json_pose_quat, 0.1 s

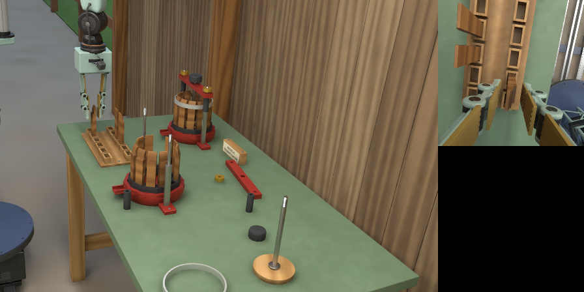R 462 293 126, 0 0 -100, -38 -92 0, 34. Base. Camera 1955 -819 832, -57 72 -40, 76 65 9
{"arm": {"position": [0.462, 0.293, 0.126], "rotation": [0.001, 0.981, -0.196, -0.001], "gripper": 0.034}, "base": [0.000, 0.000, 0.000]}

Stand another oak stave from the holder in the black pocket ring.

{"arm": {"position": [0.462, 0.293, 0.120], "rotation": [0.000, 0.981, -0.196, 0.000], "gripper": 0.000}}
